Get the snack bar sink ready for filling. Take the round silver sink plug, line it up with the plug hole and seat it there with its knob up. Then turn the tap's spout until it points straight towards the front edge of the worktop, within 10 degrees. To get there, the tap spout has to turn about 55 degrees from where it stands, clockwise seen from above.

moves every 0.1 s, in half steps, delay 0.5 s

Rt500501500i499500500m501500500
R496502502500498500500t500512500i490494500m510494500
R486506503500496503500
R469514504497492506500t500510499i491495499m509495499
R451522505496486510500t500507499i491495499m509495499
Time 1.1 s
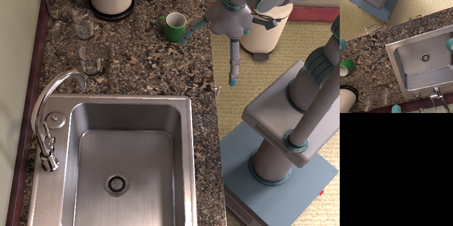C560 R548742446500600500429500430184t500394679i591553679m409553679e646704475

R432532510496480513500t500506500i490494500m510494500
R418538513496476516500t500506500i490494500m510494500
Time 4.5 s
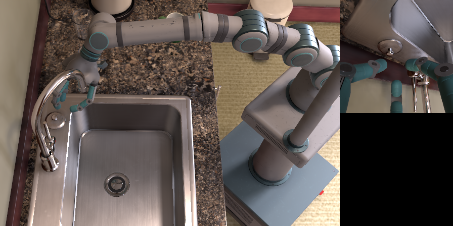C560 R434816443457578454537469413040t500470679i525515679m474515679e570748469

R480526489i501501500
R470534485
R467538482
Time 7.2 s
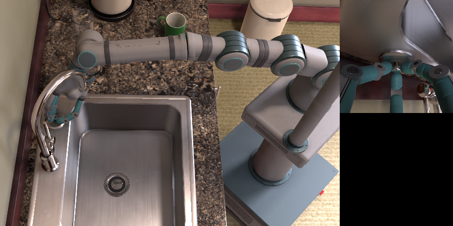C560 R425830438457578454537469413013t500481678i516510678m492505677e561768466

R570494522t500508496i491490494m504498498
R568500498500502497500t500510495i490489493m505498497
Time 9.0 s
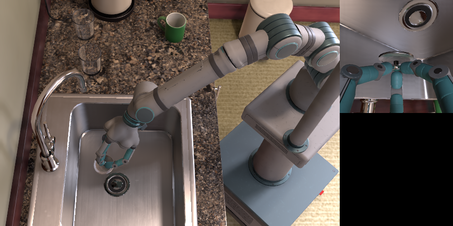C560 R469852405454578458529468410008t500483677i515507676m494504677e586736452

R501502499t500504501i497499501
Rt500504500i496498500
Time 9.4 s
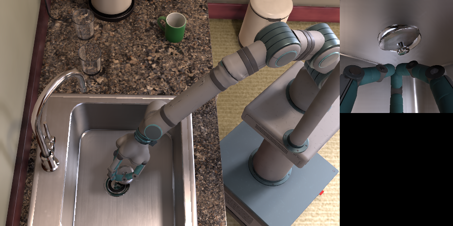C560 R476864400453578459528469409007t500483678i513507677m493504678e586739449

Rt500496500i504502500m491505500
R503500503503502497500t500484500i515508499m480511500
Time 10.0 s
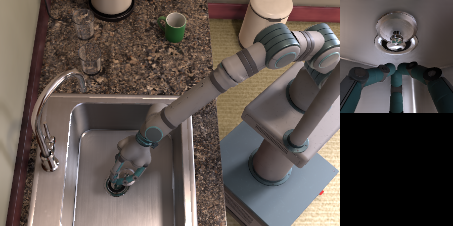C560 R477865399453578458528469409002t500488680i511506680m493504680e586739449

R522500518519510477500t500507500i496498500m505497500
R520502519519508477500t500509500i491495500m510494500
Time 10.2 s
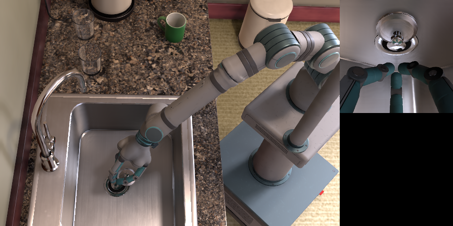C560 R477865400454579460527469409023t500478679i519510678m482510679e586738448

R519500515516508480500t500503499i497498499m503498499
R516500512514506486500t500507498i491495497m508495497
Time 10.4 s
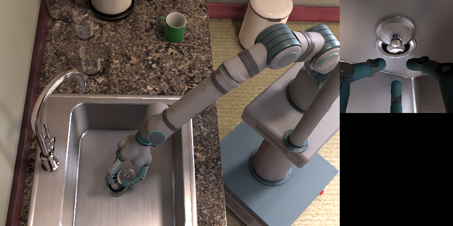C560 R479866401459584464524472407056t500462679i532519679m467519679e587737447

R509500508510504490500t500503499i498499499m503499499
Rt500507498i493496498m508495498
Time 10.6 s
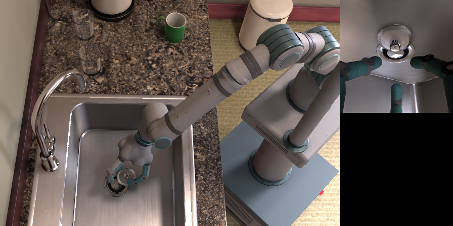C560 R482866403465589471518476405061t500460679i535520679m465520679e587736445

R501500501t500509497i490494496m511494496
Rt500499501i501501501m499500501
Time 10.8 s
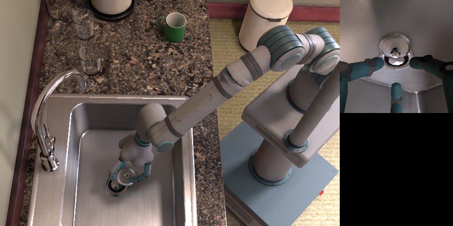C560 R484866406472593478514481403047t500467679i529517679m471516679e587737444

Rt500502500i498499500m502499500
R500500500t500492503i508505504m491505504
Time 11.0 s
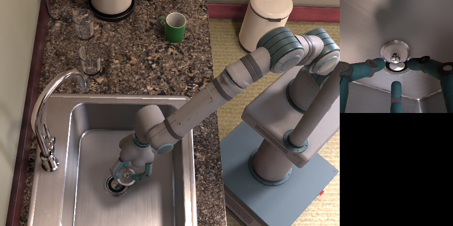C560 R486866407476596483511485402041t500469678i526515677m474515677e587737444

R499508499i506503502m493504502
R499520499
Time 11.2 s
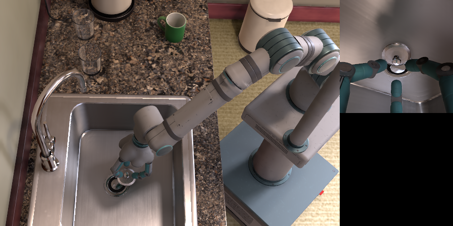C560 R486866407477596484510486401034t500472677i523514677m478513677e587738444

R499528499
R499528499t500506500i496498500m504498500
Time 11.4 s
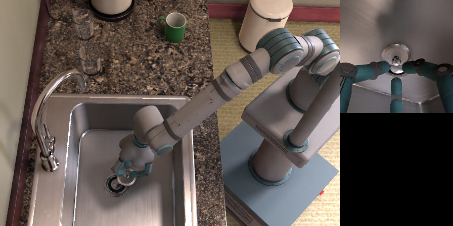C560 R486866407477596484510486401030t500474677i521512676m480512676e587737444

R500522500i496498500m504498500
R500514500t500506499i496498500m504498500
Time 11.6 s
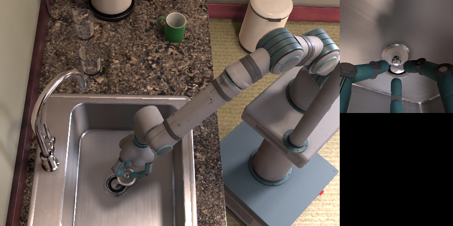C560 R486866407477596484510486401036t500471678i524514678m477513678e586738443

R500508500t500506500i496498500m504498500
R500506500t500505500i496498500m504498500
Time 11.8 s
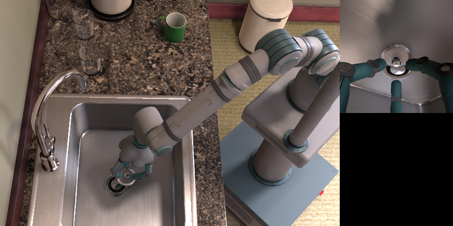C560 R486869407477596484510486401044t500468679i527516679m473516679e585740443

Rt500505500i496498500m504497500
R500502500t500505500i496497500m504497500
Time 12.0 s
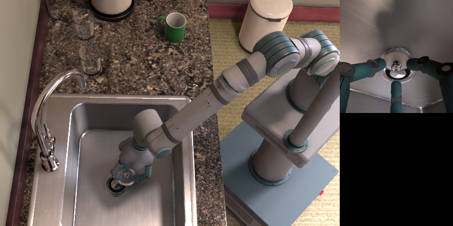C560 R486873407477596484510486401037t500472679i525514679m475514679e584741442

Rt500505500i496497500m504497500
Rt500505500i496497500m505498500
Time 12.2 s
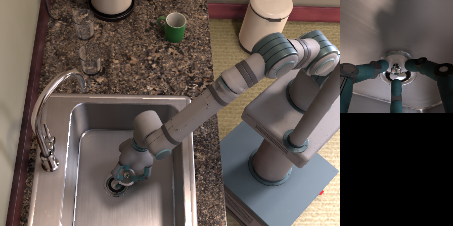C560 R486873407477596484510486401034t500474679i523514679m476514679e584741442

Rt500501500i496498500m505498500
Rt500503498i497499498m503499498
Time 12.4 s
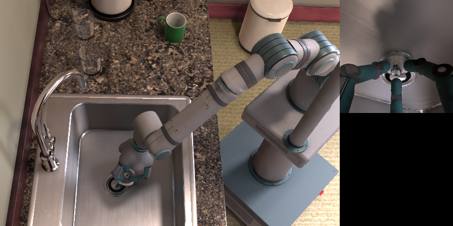C560 R485874407477596484510486401028t500478679i521512679m479512679e584742442

Rt500508496i492495495m508495495
Rt500512494i487492492m513492491
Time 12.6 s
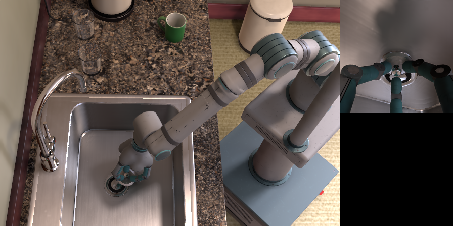C560 R485874407477596484510486401022t500481679i519511679m481511679e584742442

Rt500513493i485491491m515491490
Rt500508496i490494494m510494494
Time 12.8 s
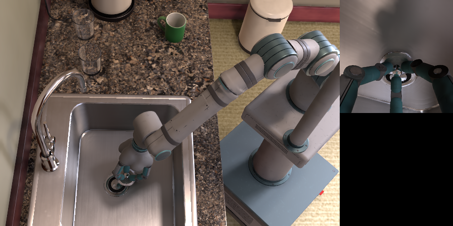C560 R485874407477596484510486401018t500482680i517510680m483510680e584742442

hold
R499494499
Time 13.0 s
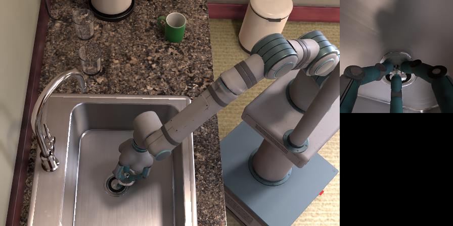C560 R485874407477596484510486401017t500483679i517509679m484509679e584742442

R496486496
R487476490
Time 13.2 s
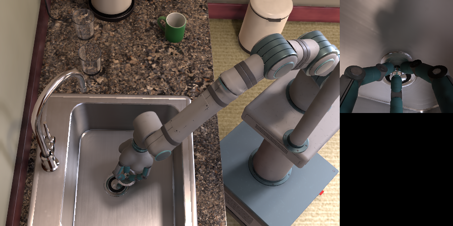C560 R486874407477596484510486401016t500484678i516509678m484509678e584742442

R480472484
R471480478
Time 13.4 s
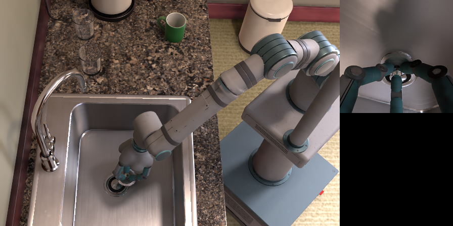C560 R486874407477596484510486401016t500484678i516509678m484509678e584742442

R467492474
R474500478
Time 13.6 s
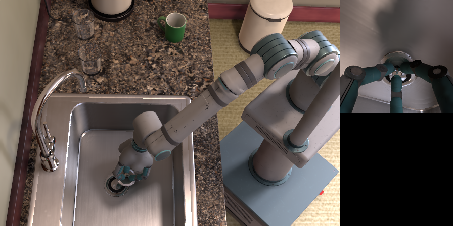C560 R485873407477596484510486401016t500484679i516509678m484509678e584741442

R484498485
R493498493
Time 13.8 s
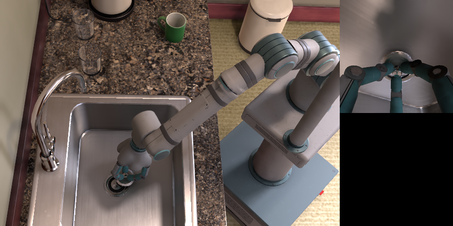C560 R482869404477596484510486401016t500484679i516509678m484509678e584742442

hold
hold
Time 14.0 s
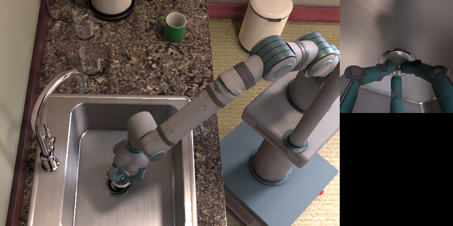C560 R479869402477596484510486401016t500484679i516509678m484509678e582744440

hold
R497502500501500496500
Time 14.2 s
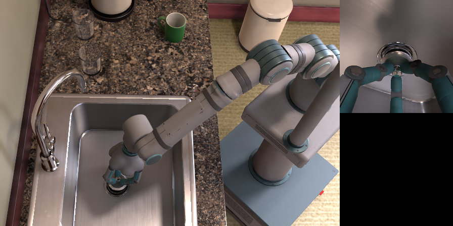C560 R477869401477596484510486401016t500484679i516509678m484509678e581746440

R497506500505500491500
R499512499507500490500
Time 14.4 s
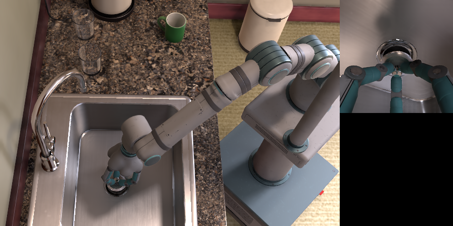C560 R477869400477596484510486401016t500484679i516509678m484509678e581746439

R499516499505500491500
R497518500503500494500
R500518500
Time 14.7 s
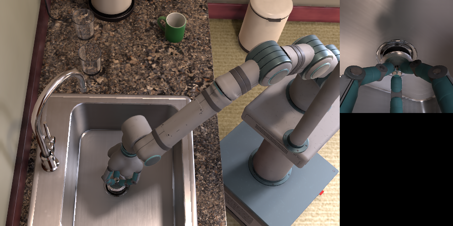C560 R477869400478596484510486401016t500484679i516509678m484509678e580747439

R501520501
R501518501500500500500
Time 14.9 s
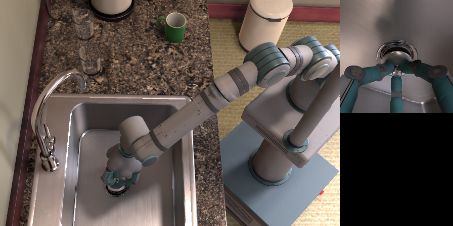C560 R477870400481597487509488401016t500484679i516509678m484509678e579750438

R504522501t500508496i489493493m510493494
R506530503t500509496i487491493m511492494
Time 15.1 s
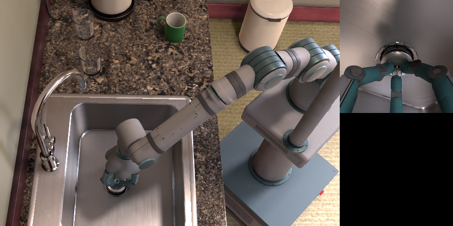C560 R477872400484598488509490401016t500484679i516509678m484509678e577753438

R507536504t500510495i486491492m514492492
R509542503t500510495
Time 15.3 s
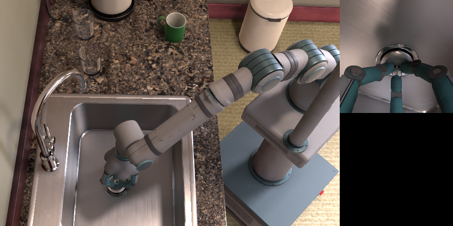C560 R477874400485598488509490401016t500484678i516509678m484509678e577753437

hold
R509542503i486490492
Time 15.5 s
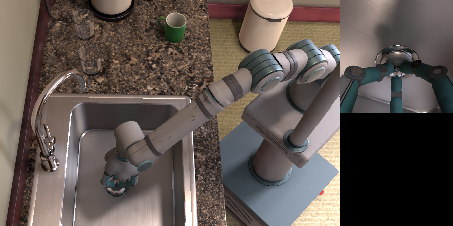C560 R477875400485598488509490401015t500485678i516510678m485509678e577754437

hold
hold
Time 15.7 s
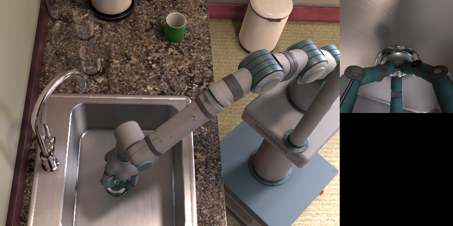C560 R477875401484598488509490401015t500485677i516510678m484509678e577753437

R506522500t500505498i493495497m507495496
R501504499t500499500i499500500m501500500
R500496497t500498500i502501500m498501500
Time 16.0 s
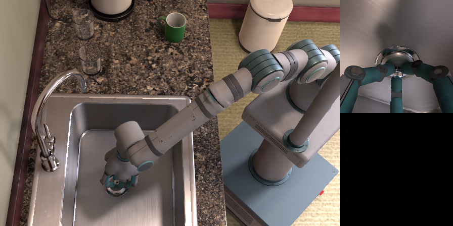C560 R477875401484598489509490401015t500486677i516511677m484509678e577754437

R500490497t500496500i503502500m497502500
R500482500t500488500i510505500m491506500
R500474500t500478500i521511501m481511500
R499464501t500477501i517509501m482510500
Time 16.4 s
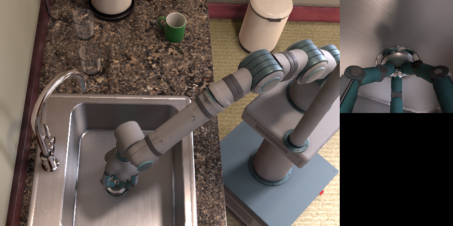C560 R477875401485598489509490401015t500485677i516511678m484509678e577754437

R497454500499500501500
R494434500496502502500i504502500
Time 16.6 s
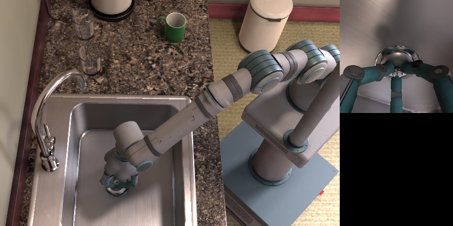C560 R477874400485598489509490401019t500483678i517512678m483510679e577754437

R493416502494502503500
R490404510492502506500i501500500
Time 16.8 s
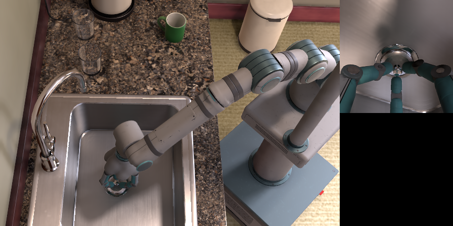C560 R477872400485598488509490401032t500476678i523514678m478513679e578752438

R492404520490504504500
R494406536489504506500
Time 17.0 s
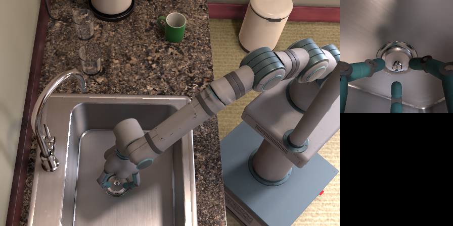C560 R477868400485598488509490401061t500460678i535521679m466520679e579749438

R498410548487504507500
R499414557486504509500
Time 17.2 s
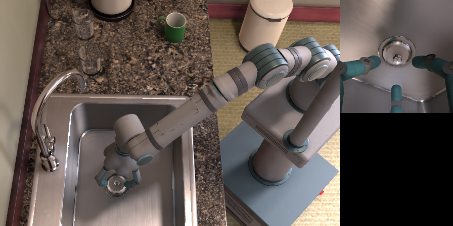C560 R476860400483598486508488401067t500456678i537522679m463522679e581745440

R500418561486504509500
R499420562486504509500
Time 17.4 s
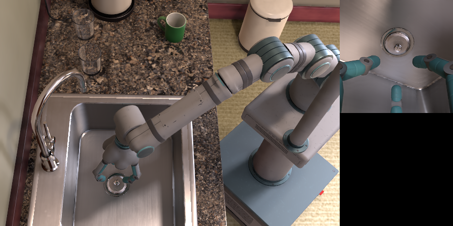C560 R475850402481597483508484402067t500456679i537522679m462522679e584739443

R499418562486504509500
R501418562487504507500
